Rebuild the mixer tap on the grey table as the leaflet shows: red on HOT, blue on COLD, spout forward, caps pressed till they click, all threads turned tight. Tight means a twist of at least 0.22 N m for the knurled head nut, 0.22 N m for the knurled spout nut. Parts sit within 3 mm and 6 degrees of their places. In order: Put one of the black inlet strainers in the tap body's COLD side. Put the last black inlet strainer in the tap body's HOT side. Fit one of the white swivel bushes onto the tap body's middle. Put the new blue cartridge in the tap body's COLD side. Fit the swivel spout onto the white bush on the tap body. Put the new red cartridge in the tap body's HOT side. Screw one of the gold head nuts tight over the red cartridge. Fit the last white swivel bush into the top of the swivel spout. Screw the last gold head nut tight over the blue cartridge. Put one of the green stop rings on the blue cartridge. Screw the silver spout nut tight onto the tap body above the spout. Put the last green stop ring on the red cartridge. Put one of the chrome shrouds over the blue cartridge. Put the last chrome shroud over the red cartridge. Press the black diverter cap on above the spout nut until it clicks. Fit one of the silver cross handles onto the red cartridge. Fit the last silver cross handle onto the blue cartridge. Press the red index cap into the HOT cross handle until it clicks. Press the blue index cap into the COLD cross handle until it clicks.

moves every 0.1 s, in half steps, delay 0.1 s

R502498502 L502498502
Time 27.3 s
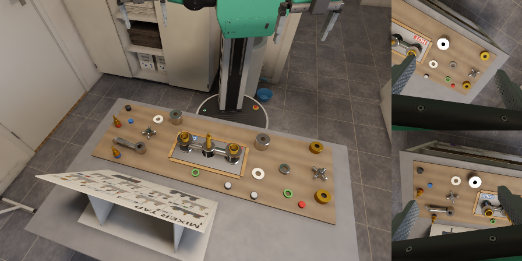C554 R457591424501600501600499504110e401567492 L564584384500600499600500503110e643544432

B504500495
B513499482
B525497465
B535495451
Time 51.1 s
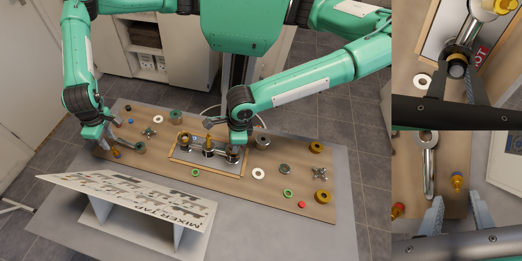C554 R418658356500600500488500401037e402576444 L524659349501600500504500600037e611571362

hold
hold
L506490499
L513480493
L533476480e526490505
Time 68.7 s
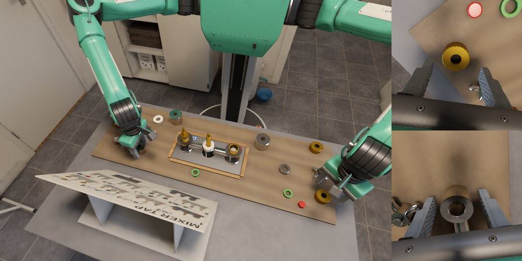C554 R440678361500600501465501406060e405581437 L593668311500600499453500588064e656583375

R500498504500500500460
R500498502500500500460
R502498502500500500490
R500498502500500500490
R500498502500500500490
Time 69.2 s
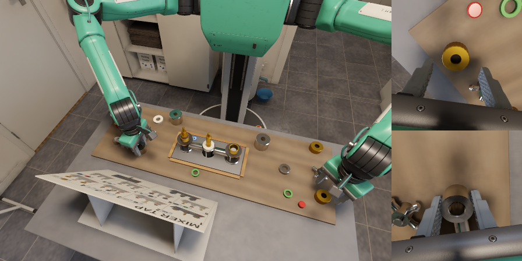C554 R440678361500600500465500406039e405581437 L593668311500600499453500588064e656583375

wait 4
R500488502
R502472502
R506446503500504500500
R514426502500510500500
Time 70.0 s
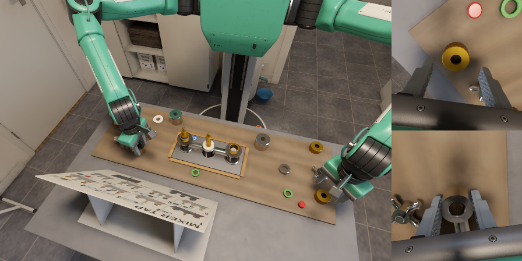C554 R440675361501600500465501406039e405579439 L593668311500600499453500588064e656583375

R528410499500528502500
R544406499500548502500e523446493
R561410497500560500500e534442484
R573422496500568500500e541446476
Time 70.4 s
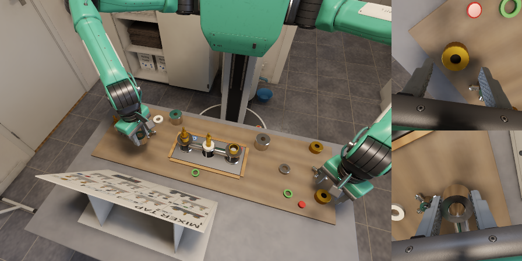C554 R448656361500600500440500420039e408567439 L593668311500600499453500588064e656583375

R587438496500572500500e548452469
R595450495500572500500e557456462
R599462493500570500500e563460457
R601470493500570500500e569464456
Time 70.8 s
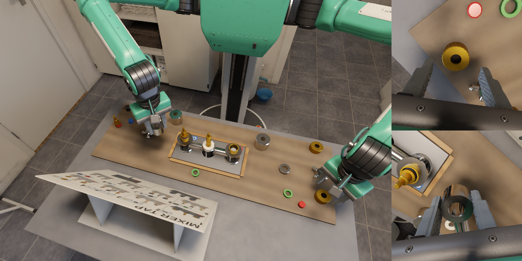C554 R467643359500600500407501463039e420556432 L593668311500600499453500588064e656583375

R603480496500570500500e576468454
R601488495500566500500e577474456
R593496496500552500500
R579500497500534500500
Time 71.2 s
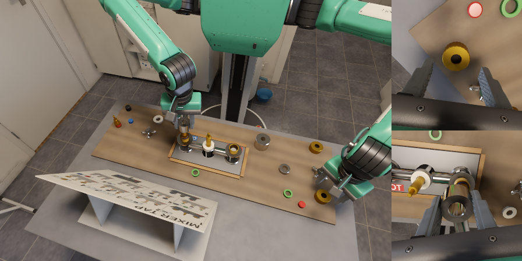C554 R493640358500600500402500518039e437549423 L594668311500600499453500588064e656583375

R563502499500520498500
R546504499500508498500
R528506501
R516504502500500500500
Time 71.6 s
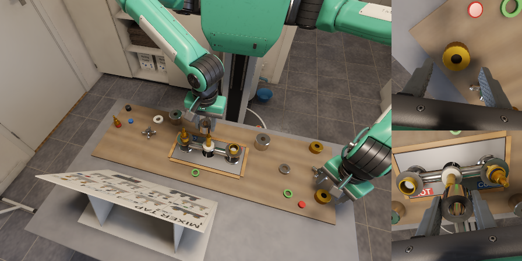C554 R503642357500600500404500527039e444549419 L594668311500600499453500588064e656583375

R508500503
R502498504
hold
hold
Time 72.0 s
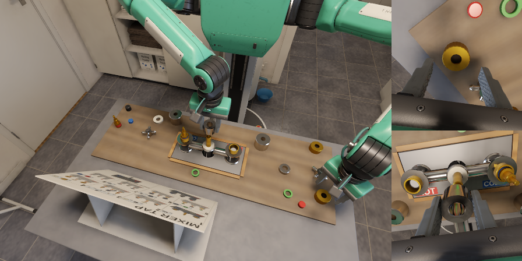C554 R505642357500600500404500527039e445549418 L594668311500600499453500588064e656583375

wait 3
R498496504
hold
hold
R498498504
hold
R498504504
R496516502502502498500
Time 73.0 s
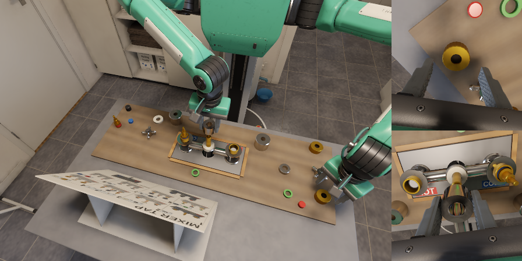C554 R504643357500600500404500527039e445550418 L594668311500600499453500588064e656583375

R496524500
R498524502
R500520502
R500516504
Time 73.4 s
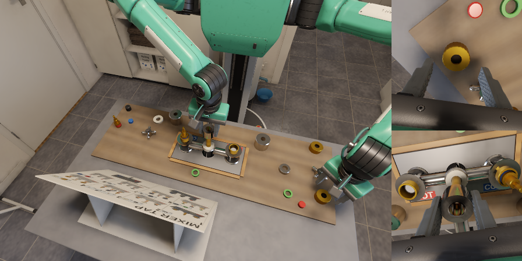C554 R504649356500600501404500528039e445553416 L594668311500600499453500588064e656583375

R498514504
R498514504
R500516504
R500520504
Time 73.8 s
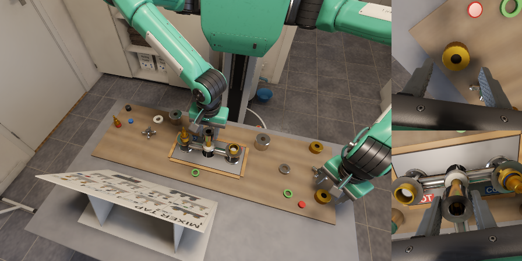C554 R504653357500600501404500528039e445555415 L594668311500600499453500588064e656583375

R500524502e509512489
R498526502
R500526504
R498522504
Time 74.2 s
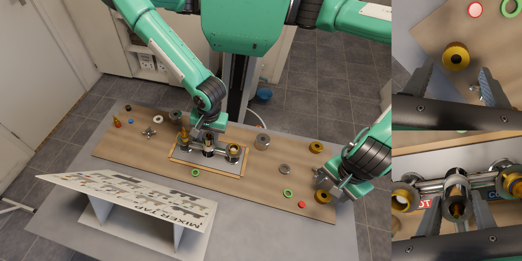C554 R504659357500600501404500528039e446557413 L594668311500600499453500588064e656583375

R498516504
R500512504
R500510504
R500506502
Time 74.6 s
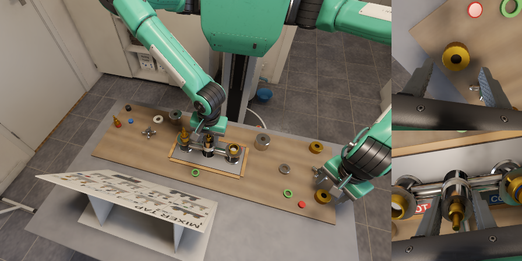C554 R504663357500600501404500528039e447559412 L594668311500600499453500588064e656583375

hold
R498498504
hold
hold
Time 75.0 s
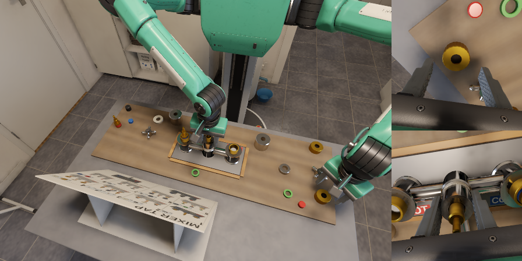C554 R504664357500600501404500528039e447559412 L594668311500600499453500588064e656583375

hold
R500498502498500500513
hold
hold
hold
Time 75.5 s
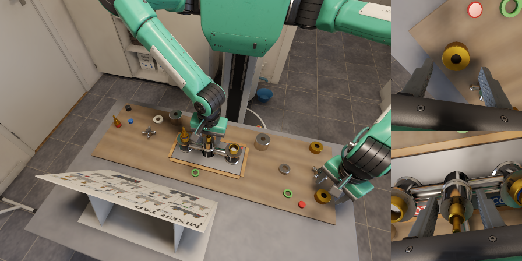C554 R504663356500600500404500528052e447559412 L594668311500600499453500588064e656583375

R498492504
R498482504
R498462504
R496438504
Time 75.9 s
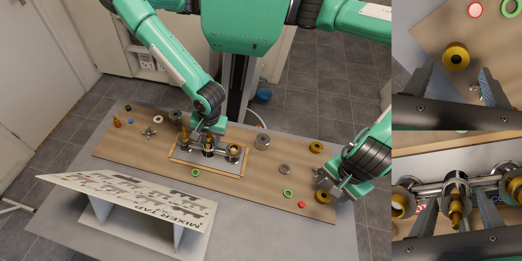C554 R504658357500600500404500528052e446557414 L594668311500600499453500588064e656583375

R485424508500502500500
R470424515
R445436522502504500500
R422456533502506500500
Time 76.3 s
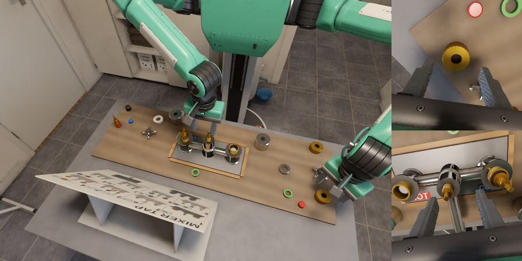C554 R497644359500600500405500530052e439549422 L594668311499600499453500588064e656583375

R407474538500506500484e437484555
R401490541500506500500e425506556
R401500541500506500500e416528553
R399508541500506500500e413542555
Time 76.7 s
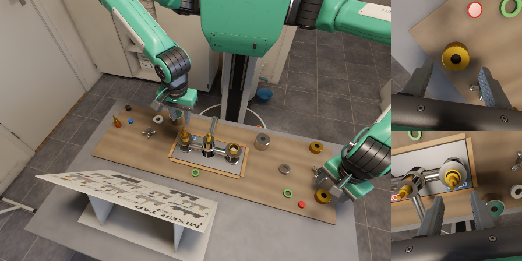C554 R476641367501600500406501534036e422550435 L594668311499600499453500588064e656583375

R399512539500506500500e419546557
R399516541502508500500e425552560
R401518541502508502500e431554561
R403520541500506502500e441546562
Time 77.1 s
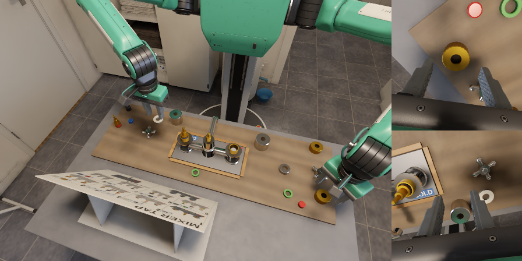C554 R454644376501600500408500539036e404560450 L594668311500600499453500588064e656583375

R403520539500506500500e444552564
R403524539502506500500e453552563
R403526539500506500500e461546564
R407524540500506502500e465550562
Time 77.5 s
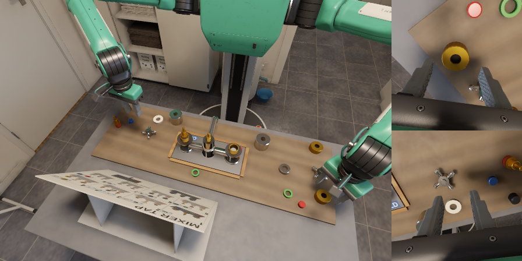C554 R432650384501600500410501543036e393571466 L593668311500600499453500588064e656583375

R413524536500506502500e472546555
R424524532
R437520527
R451516523
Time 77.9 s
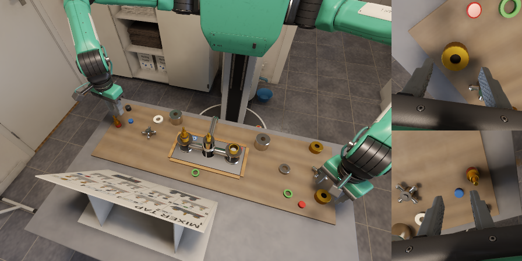C554 R415655390501600500411501545036e388579478 L593668311500600499453500588064e656583375

R466512516
R479508510
R489504505
hold
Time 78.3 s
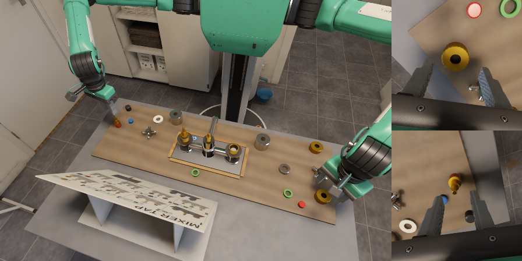C554 R409658393501600500411501545036e387581481 L593668311500600499453500588064e656583375

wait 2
R502498502
hold
R504498500
hold
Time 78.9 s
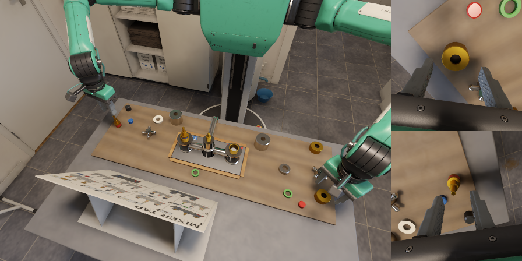C554 R410658393500600500411500545036e387581481 L593668311500600499453500588064e656583375

hold
R502498502
hold
R502502502
R504516502
R506534503
